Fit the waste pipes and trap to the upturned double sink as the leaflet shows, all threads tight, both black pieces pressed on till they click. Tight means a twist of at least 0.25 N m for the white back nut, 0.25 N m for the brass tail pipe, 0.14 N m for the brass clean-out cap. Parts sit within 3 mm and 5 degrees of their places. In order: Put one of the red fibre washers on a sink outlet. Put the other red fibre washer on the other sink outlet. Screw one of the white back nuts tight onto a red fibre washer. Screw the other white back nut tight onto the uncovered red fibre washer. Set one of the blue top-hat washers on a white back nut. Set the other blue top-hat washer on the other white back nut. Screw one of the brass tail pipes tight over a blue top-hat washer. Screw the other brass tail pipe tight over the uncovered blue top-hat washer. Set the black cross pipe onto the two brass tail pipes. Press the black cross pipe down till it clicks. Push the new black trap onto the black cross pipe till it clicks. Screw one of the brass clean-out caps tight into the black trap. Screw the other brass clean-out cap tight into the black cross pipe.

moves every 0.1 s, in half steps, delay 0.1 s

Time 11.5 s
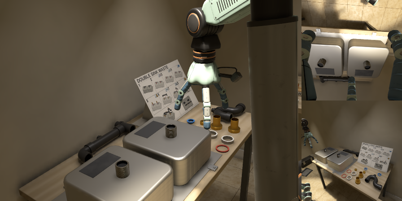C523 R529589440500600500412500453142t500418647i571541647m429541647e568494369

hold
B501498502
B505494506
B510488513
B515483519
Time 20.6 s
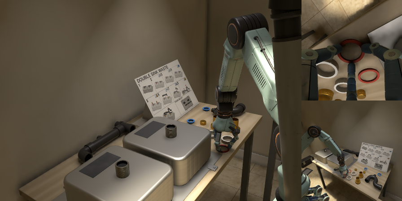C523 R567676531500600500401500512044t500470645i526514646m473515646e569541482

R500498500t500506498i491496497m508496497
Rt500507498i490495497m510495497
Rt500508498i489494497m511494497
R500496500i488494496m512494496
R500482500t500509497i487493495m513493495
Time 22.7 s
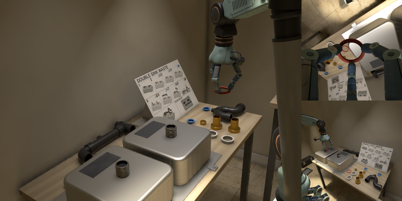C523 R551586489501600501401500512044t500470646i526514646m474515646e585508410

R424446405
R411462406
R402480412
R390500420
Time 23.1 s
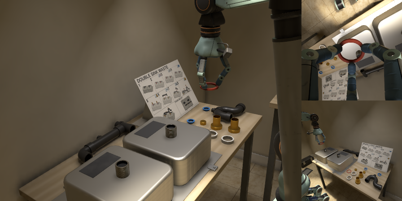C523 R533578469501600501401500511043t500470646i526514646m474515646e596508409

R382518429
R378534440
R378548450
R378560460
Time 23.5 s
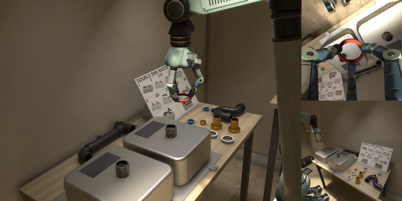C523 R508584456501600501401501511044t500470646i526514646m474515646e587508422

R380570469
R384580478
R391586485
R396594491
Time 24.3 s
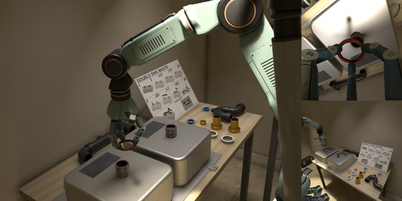C523 R467622449501600500401501511044t500470646i526514646m474515646e544522433

R486552499
R496528499
hold
hold
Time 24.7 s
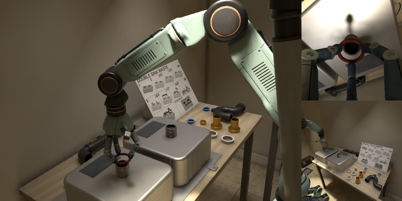C523 R465629449500600500401500511044t500470646i526514646m474515646e540525434

hold
R500512502
R497522504
R497528504
R498532502500500502500
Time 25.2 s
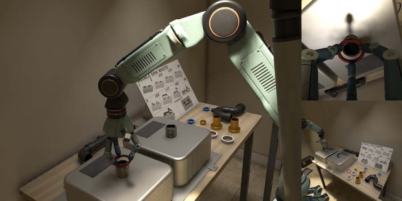C523 R464632450500600500401500511044t500470646i526514646m474515646e538526434

R500538500
R500542500
R500540500
R500530500
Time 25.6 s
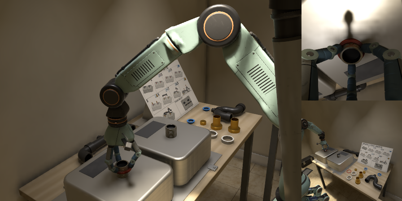C523 R465640450500600500401500511044t500470646i526514646m474515646e535529435

R498516500t500506498i490495496m509495497
R498506500t500497500i500501499m500500499
Rt500492501i507505501m493504501
Rt500491501i508506501m492505501
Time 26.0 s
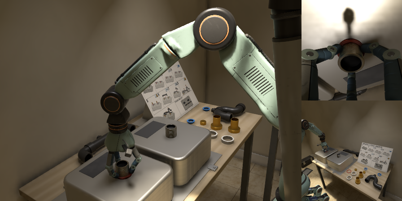C523 R464643450499600500401499511044t500470646i526514646m474515646e534530435

Rt500492501m492505501
Rt500497500m496502500
R500498500i501501500m499501500
R500484500
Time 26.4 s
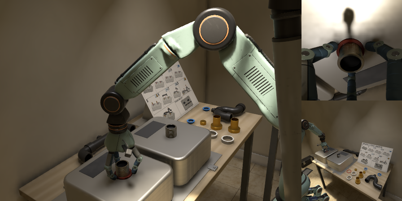C523 R464644450499600500401499511062t500461647i534519647m466519647e534530435

R500466500
R504450503
R507440508t500494500i505503500m495503500
R523440525500498498500
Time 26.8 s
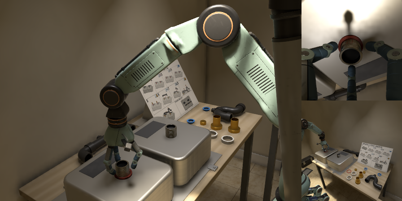C523 R465635450499600500401499511062t500461646i534520647m466520647e539526435

R543442548500492498500
R561442570500484500500
R575440583500478500500
R583442591500470500500
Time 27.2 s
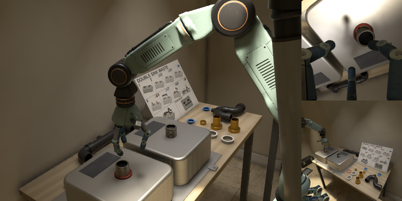C523 R475622462499600500400499502073t500455646i538522647m462522647e551519436

R585448593500462498500
R583456593500458498500
R584460597502456498500
R588466600502456498500
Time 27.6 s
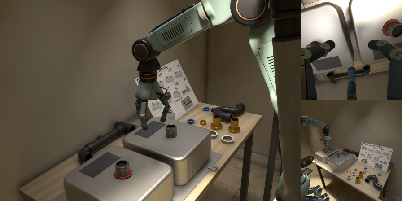C523 R494611483499600499403499474073t500455646i538522647m461522647e562515437

R588472600502456498500
R588484598500456498500
R589494602500456498500
R591508605502456498500
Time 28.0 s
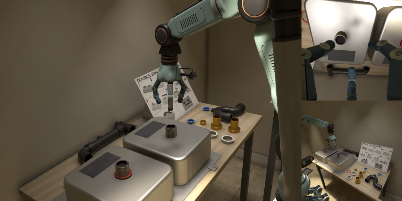C523 R510606502499600499415499447073t500455646i538522647m461522647e565515440

R589522600502456498500
R584540595502456498500
R581558592502456498500
R571580582502456498500
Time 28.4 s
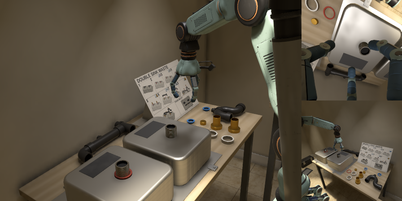C523 R532612526499600499441499419073t500455646i538522647m461522647e566520454

R563596572502456498500
R551612560502456498500
R541624547502460500500
R530632535502466500500
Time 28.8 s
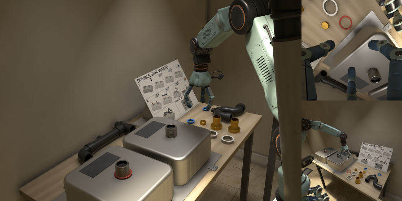C523 R545633541500600499470499405073t500455646i538522647m461522647e565530470

R520632523502472498500
R512626513502482498500
R505614507502490500500
R502590502
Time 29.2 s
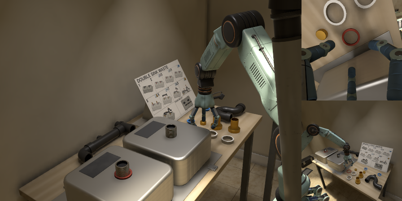C523 R549661545500600499488499401073t500455646i538522647m461522647e563543482

R500556500
R500528500
R500510500
hold
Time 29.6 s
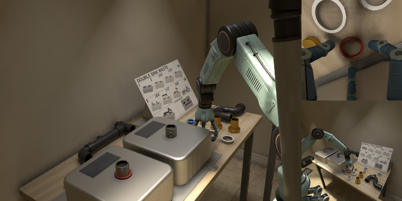C523 R549671546500600499489499401073t500455646i538522647m461522647e562547485

hold
R498512498t500502500i497498500m503498500
R496524497502498498500t500507499i491495498m508495498
R496528499t500503500i497498500m503498500
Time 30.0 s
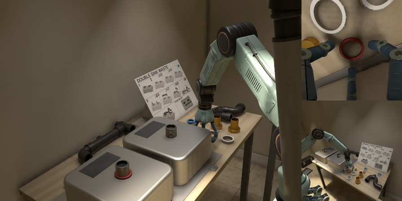C523 R549674545500600500489500401068t500457646i536521647m464521646e561549486

R498524500500500500500t500508499i491495498m509495498
R500514500t500499501i503502501m498501501
hold
Rm495503501
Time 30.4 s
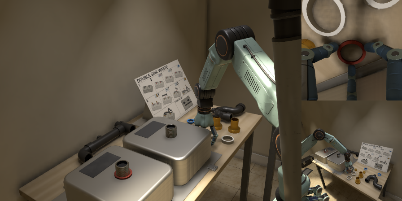C523 R548677545500600500489500401059t500461646i532519646m468519646e561551487

Rt500505500i496498500m504498500
Ri496497500m504498500
hold
Rt500505500i496497500m504498500
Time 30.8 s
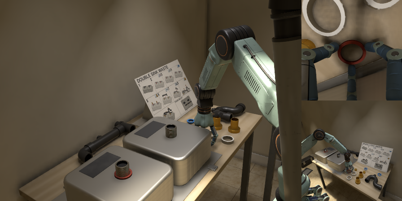C523 R548677545500600500489500401055t500465647i531518647m469518647e561551487

Rt500503499i496498499
Rt500506498i492496498m507496498
hold
R500498500t500506499i492495498m508495498
R500496500
R500496500t500505499
R500498500t500504499i494497499m506497499
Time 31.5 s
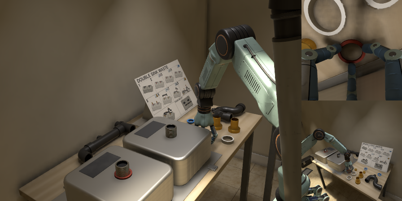C523 R548676545500600500489500401044t500470646i526515645m473515645e561550487

R500498500t500505499i493497498m506497498
Rt500506499i492496498m508496498
Rt500507498i491495497m509495497
Ri490495496m510494496
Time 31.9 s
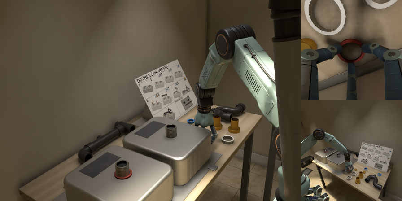C523 R548676545500600500489500401044t500470646i526515646m474515646e561550487

R500496500t500508497i489494496m511494496
R500482500t500509496i488493495m512493495
R500464500t500510497i487493495m513492495
R498434500t500511496i486492494m514492494
R496406499
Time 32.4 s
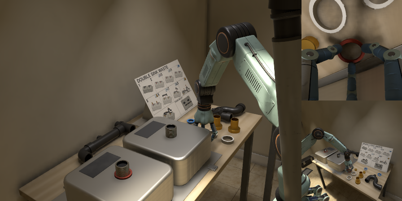C523 R548670545500600500489500401044t500470646i526515646m474515646e562545483

R494386499
R490374500
R484374501
R476374499
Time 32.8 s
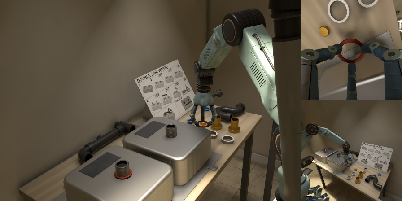C523 R546644545500600501489501401044t500470646i526514646m474515646e564533473

R466376497
R457382493
R441390488
R428406481
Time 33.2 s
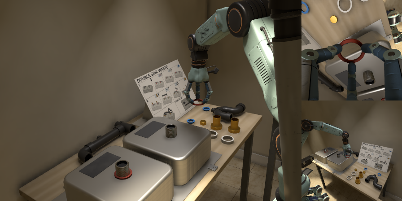C523 R538617544500600501489501401044t500470646i526514646m474515646e564527464

R423436470
R421468457
R423504439
R430534422
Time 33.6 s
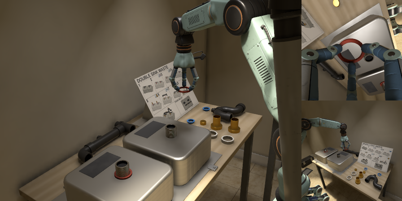C523 R521606536501600501489501401044t500470646i526514646m474515646e560525459

R443558411
R459572412
R473572423
R484564439
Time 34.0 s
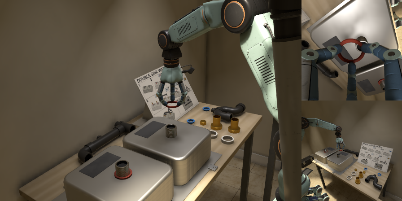C523 R510619517501600501489501401044t500470646i526514646m474515646e557522452

R493550466
R499536487
R500518498
hold
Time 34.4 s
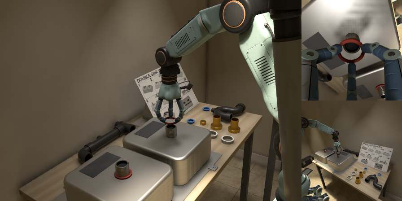C523 R509629510501600500489500401044t500470646i526514646m474515646e556523452

hold
R502510500
R502522498
R502528498
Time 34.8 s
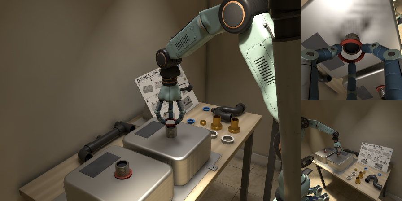C523 R509631510500600500489500401044t500470646i526514646m474515646e556523452

R500532498500500502500
R500538500
R500542500
R500540500
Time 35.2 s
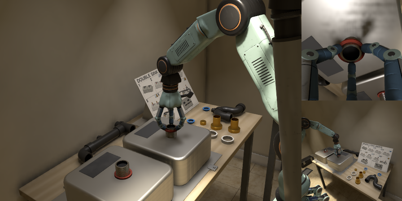C523 R509638510500600500489500401044t500470646i526514646m474515646e553526455

R500530500
R500516500t500506498i491496497m509495497
Rt500497500i500501500m499500500
R500502500t500491501i507505501m493504501
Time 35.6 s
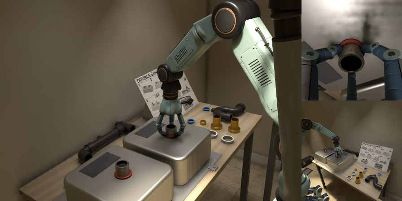C523 R509644510500600500489500401044t500470646i526514646m474515646e552527456

Rt500490501i508505501m492504501
Rt500491501i509506501m492504501
Rt500496500i504502500m496502500
R500498500t500499500i501501500
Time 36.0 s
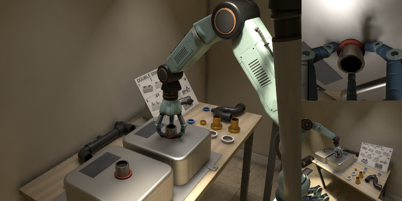C523 R509644510500600500489500401062t500460647i534519647m467519647e552527457

R500484500t500501500
R500466500
R502446500
R507432504t500494500i505503500m495503500
